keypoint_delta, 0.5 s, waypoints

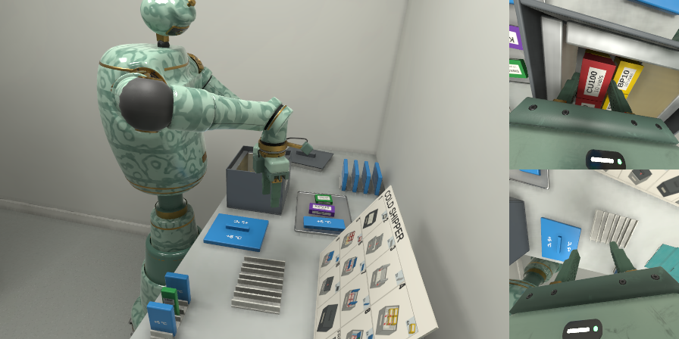R 48 406 683, 0 100 0, 29 0 -96, 56. L 60 523 1027, -1 100 0, -97 -1 23, 51. Base. Camera 1498, 1 44 90, 100 -2 0

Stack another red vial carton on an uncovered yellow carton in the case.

R500500500 L500499500493499502505499499
